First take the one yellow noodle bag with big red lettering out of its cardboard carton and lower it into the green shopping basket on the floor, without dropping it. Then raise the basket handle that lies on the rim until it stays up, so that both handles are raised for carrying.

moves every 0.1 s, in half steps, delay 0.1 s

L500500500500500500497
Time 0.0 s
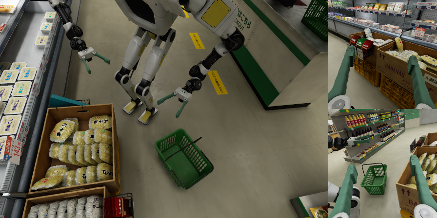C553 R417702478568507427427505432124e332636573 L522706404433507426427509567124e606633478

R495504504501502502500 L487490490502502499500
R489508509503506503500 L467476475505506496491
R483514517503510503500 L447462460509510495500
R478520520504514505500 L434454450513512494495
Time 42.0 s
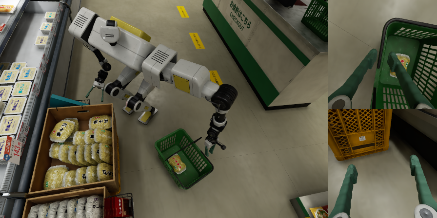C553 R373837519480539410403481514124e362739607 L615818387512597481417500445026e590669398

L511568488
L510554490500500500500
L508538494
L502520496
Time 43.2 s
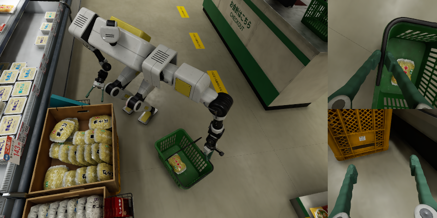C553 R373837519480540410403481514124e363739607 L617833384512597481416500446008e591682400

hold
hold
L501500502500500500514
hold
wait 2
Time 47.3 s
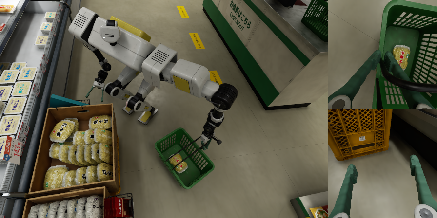C553 R373837519480540410403481514124e363739607 L609814397511598483416500445007e589663398

L503498495
hold
hold
hold
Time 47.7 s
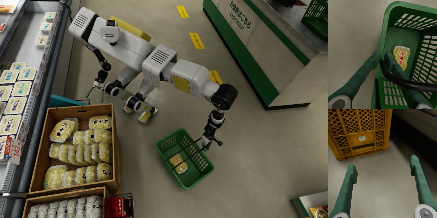C553 R373837519480540410403481514124e363739607 L610814395511598483416500446007e589663398

L500502500500500500518
hold
hold
hold
hold
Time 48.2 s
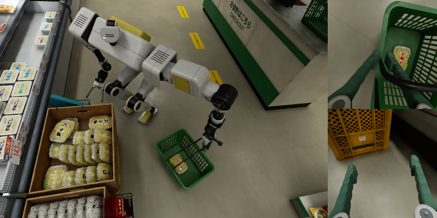C553 R373837519480540410403481514124e363739607 L610814395512598483416500446023e589664398

hold
L497498503
L488490514
L480478526
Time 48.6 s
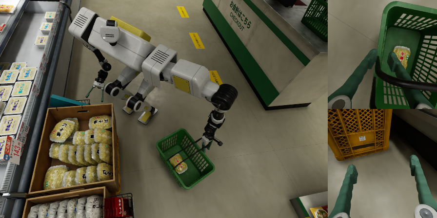C553 R373837519480540410403481514124e363739607 L609814396511598482416500446026e589663398

L480456529
L485436523
L488420520e478430498
L488414517e474422503
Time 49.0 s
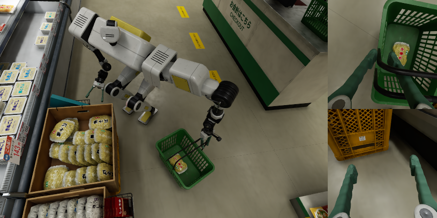C553 R373837519480540410403481514124e363738607 L605801402512598482416500446026e585652397

L491412515
L495412507
L506438472498500501500
L518472437497500500500
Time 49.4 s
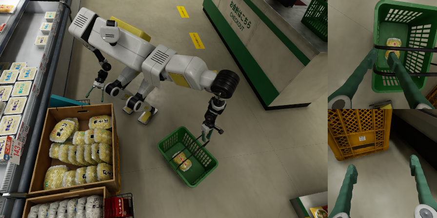C553 R373837519480540410403481514124e363739607 L604785403512598482416501445025e578636397

L526494417496498498500
L523504417495498497500
L515524429
L503544449496500498500
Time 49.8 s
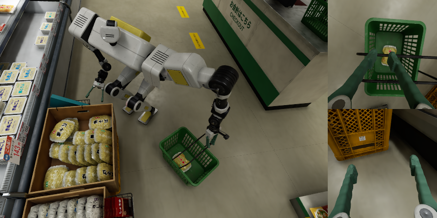C553 R373837519480540410403481514124e363739607 L609784386514597479417500445025e577637396

L488552479
L478544508
L471526528
L470510539
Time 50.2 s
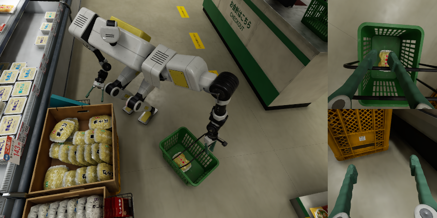C553 R373837519480540410403481514124e363739607 L605794383514597478417500445025e580644395

L469502545
L471500547
L471500544
L476500540
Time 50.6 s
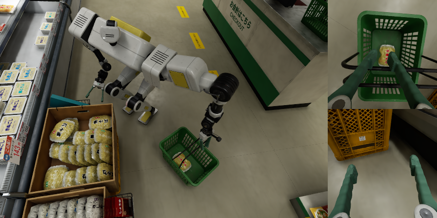C553 R373837519480540410403481514124e363739607 L599794393515596478417500445025e581645395

L486500524
L496500508
hold
hold
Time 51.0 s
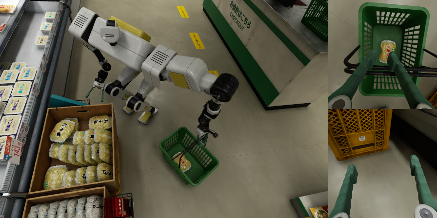C553 R373837519480540410403481514124e363739607 L596794397515596478417500445025e581645395

L524506488504494502506
L551514480507490505512
L572528478509488508500
L580544482511488507500
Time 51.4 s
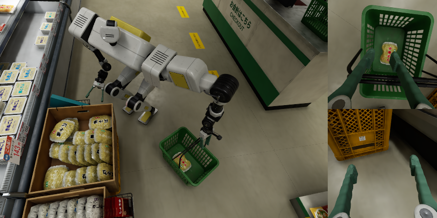C553 R373837519480540410403481514124e363739607 L606798394512598483420500440037e582648395

L575564494509492505500
L565576507507496505500
L558582512507498505500
L553582511505500503500
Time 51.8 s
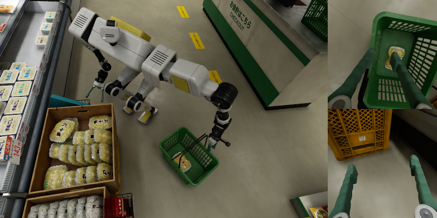C553 R373837519480539410403481514124e363739607 L621813394508599490423500436037e588665397

L539576507504500502500
L527568504
L516560500500500500500
L509556498
